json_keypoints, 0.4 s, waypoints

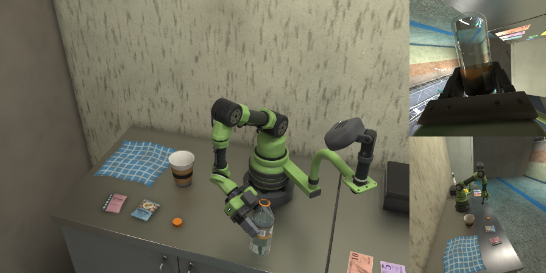R 181 239 1001, -28 83 -48, -94 -35 -5, 56. Camera 648 939 1867, -33 -76 -56, -90 42 -3
{"arm": {"points": [215.3, 139.1, 1057.9, 216.7, 252.2, 1002.8, 145.8, 225.9, 998.9]}}

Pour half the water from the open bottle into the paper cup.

{"arm": {"points": [288.7, 70.0, 1075.5, 311.5, 182.5, 1025.5, 243.4, 166.7, 1010.0]}}
